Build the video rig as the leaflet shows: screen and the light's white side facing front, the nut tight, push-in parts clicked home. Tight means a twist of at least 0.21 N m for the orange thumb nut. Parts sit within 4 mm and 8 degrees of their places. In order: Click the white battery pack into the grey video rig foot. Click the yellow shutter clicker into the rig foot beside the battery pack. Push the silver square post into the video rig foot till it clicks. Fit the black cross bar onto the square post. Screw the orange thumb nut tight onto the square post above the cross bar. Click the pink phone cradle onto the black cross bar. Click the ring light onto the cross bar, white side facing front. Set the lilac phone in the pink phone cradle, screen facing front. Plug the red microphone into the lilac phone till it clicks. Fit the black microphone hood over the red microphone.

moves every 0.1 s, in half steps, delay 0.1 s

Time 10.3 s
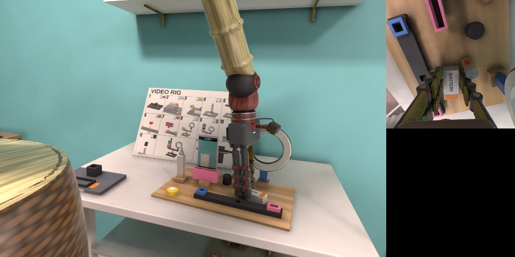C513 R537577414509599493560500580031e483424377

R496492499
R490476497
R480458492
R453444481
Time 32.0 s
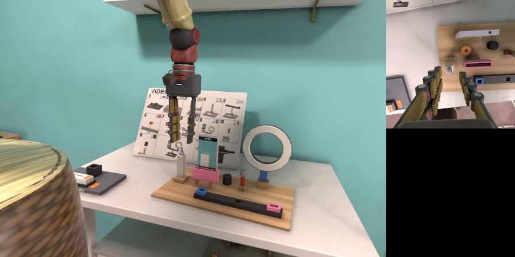C513 R492549437500600500591500459034e453402376

hold
R500498500
R497498501
hold
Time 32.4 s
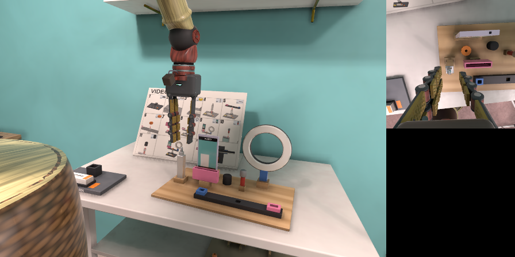C513 R492549437500600500591500459034e454402377

hold
hold
R499522497500502500500
R496546499
R497566497
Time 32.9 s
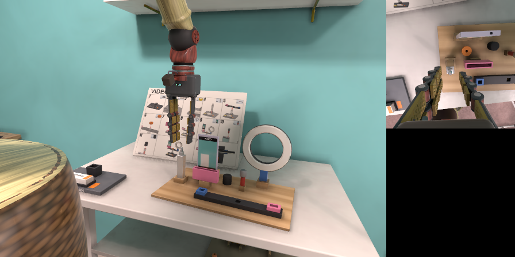C513 R491554437500600500591500458034e455405379

R500562500
R499552497
R499536497
R499516497
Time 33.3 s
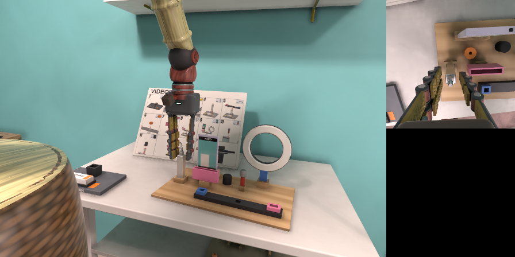C513 R491564437500600499591500458034e458411384

R499504497
hold
R499496497500502500475
hold
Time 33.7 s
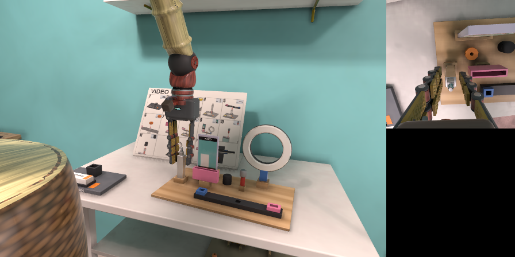C513 R491566437500600500591500458034e458412384

hold
R498498499
hold
hold
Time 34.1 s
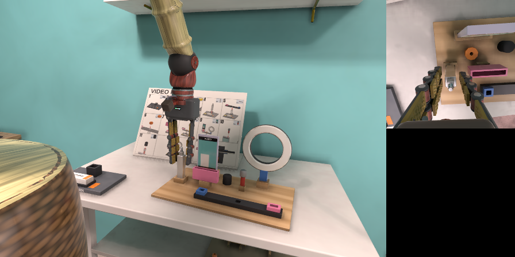C513 R491566437500600500591500457026e458412384

R499496497
hold
hold
hold
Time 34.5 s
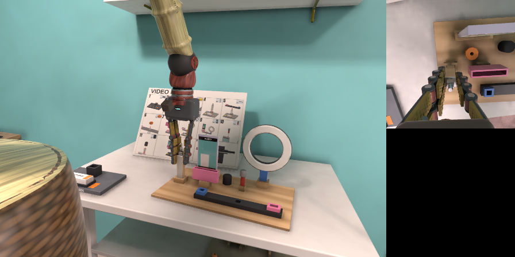C513 R491566437500600500591500457019e458412384

R499494497
R499480497
R496462499
R479444502
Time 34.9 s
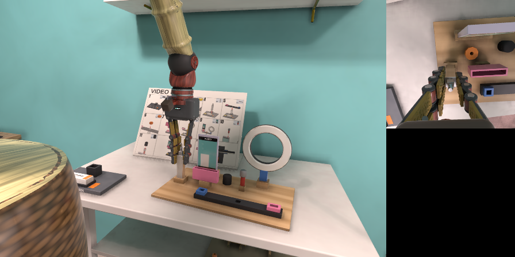C513 R491564437500600500591500458019e457410383

R455438503
R425440504500498500500
R401450507
R386468509499494502500
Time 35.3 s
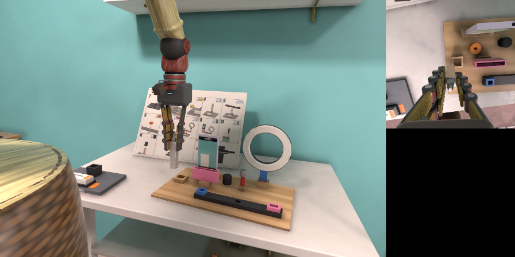C513 R481553438500600500591500458019e447402378

R382484509499490502500
R381496507499486502500
R381502507499486502500
R381506505501490503500
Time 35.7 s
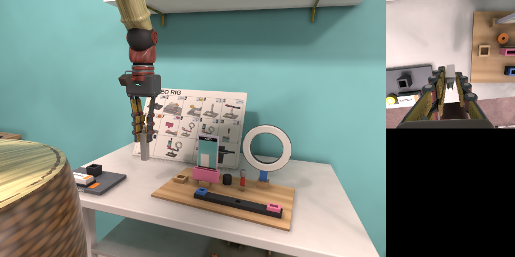C513 R458550439501600500593499465019e435399377

R381506505501494503500
R384508504
R392510504
R416512501
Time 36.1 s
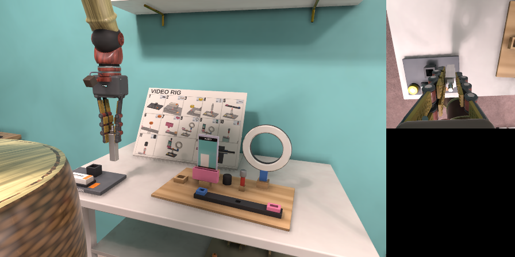C513 R432552440501600500595499468019e424398378

R443512501
R473508500
R492506498
hold
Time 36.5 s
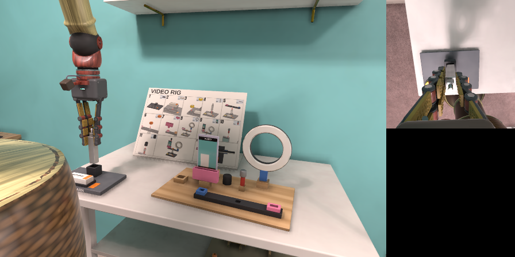C513 R424555441500600500595500468019e421400380

hold
hold
hold
hold
hold
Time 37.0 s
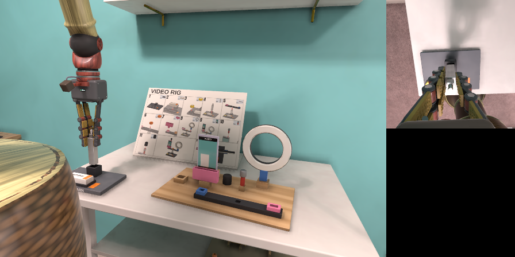C513 R424555441500600500595500468019e421400380

R503496497
hold
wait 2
R501498498
R501500498
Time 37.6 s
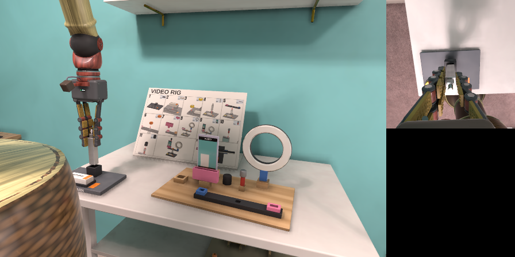C513 R424555441500600500595500468019e421400380

R501504498
R501506498
R501508498
R501506498
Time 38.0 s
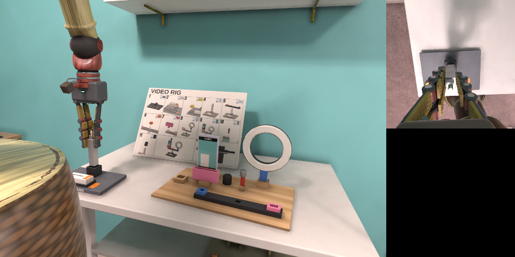C513 R424557441500600500595500468019e421401381

R501508498
R501508496
R503508497
R503508499
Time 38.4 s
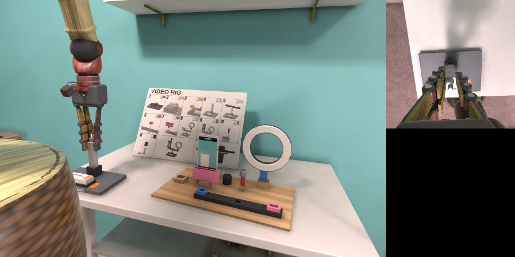C513 R424559441500600500595500468019e421402383

R501508498
R501508498
R501508498
R501508498
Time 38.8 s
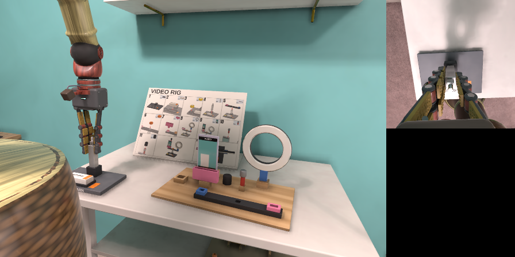C513 R424561441500600500595500468019e421404384

R501508496
R501508496
R501508496
R501508498
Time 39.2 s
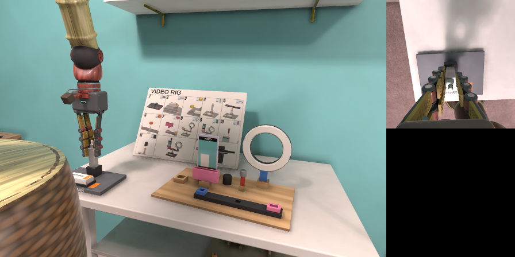C513 R424564441500600500595500468019e422405386

R501508498
R501512496
R501518496
R501522496
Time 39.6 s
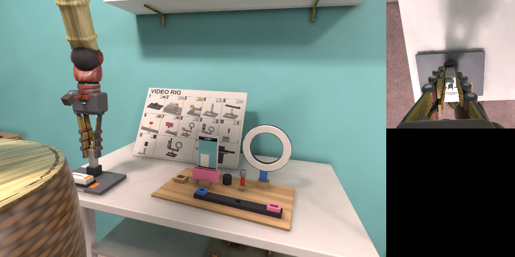C513 R424564441500600500595500468019e422406387

R501522496
hold
R501518496
R501512496
